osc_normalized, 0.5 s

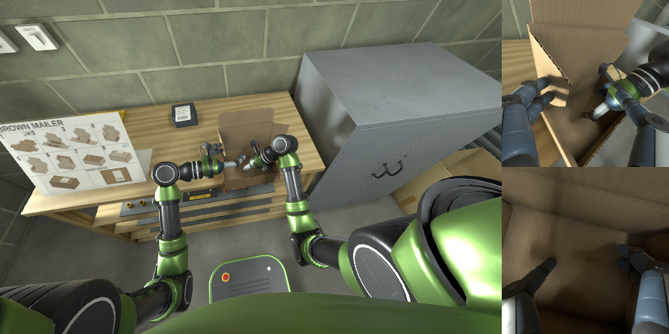R 543 -105 21, 41 11 -90, 33 -94 4, 88, tips 0 -52 145, 12 52 147, -12 54 145. L 517 -7 167, 66 -66 -36, -65 -74 15, 93, tips 0 54 145, 12 -59 146, -12 -53 147. Base. Head -10 57. Camera 99 -11 694, 54 -9 -84, -17 -99 0

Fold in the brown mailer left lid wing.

[0.000, -0.002, 0.000, 0.000, 0.000, 0.000, -0.39, 0.000, 0.000, 0.000, 0.000, 0.000, 0.000, 0.000, 0.000, 0.000, 0.314, -0.257, 0.018, -0.069, 0.074, 0.227, -0.38, 0.000, 0.000, 0.000, 0.000, 0.031, -0.001, 0.000, -0.013, -0.002, 0.000, 0.000, 0.000, 0.000, 0.000]
